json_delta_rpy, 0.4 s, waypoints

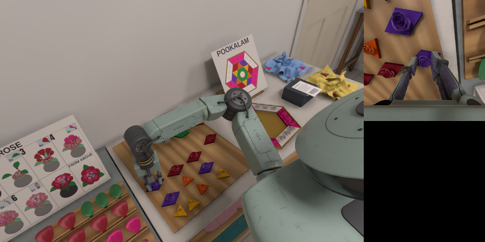R 548 305 36, 0 0 -100, 12 99 0, 31. Base. Camera 66 314 761, 69 -23 -68, -41 -90 -12

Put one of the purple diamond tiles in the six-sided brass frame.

{"arm": {"position": {"x": 0.3, "y": -1.9, "z": 31.9}, "grip": 0.00}}
